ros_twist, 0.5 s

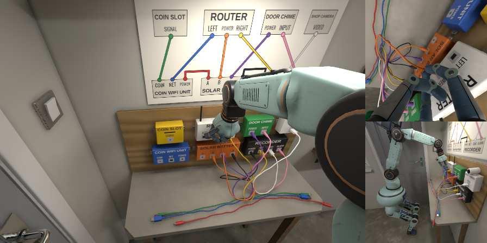R 548 -15 995, 30 -1 -96, 96 0 30, 13, tips 0 28 99, 7 3 144, -7 4 144. Base. Head -8 34. Camera 69 198 1428, 82 -11 -56, -13 -99 0

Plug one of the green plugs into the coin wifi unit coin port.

twist: {linear: {x: 0.000, y: 0.000, z: 0.000}, angular: {x: 0.00, y: 0.00, z: 0.00}}
gripper: {position: 0.029}
thumb: {thumb_x: 0.000, thumb_y: 0.002, thumb_z: 0.005}
index: {index_x: 0.004, index_y: 0.005, index_z: 0.002}
middle: {middle_x: -0.005, middle_y: 0.005, middle_z: 0.005}
cmd_vel: {linear: {x: 0.000, y: 0.000}, angular: {z: 0.000}}
head: {pan: 0.00, tilt: 0.00}
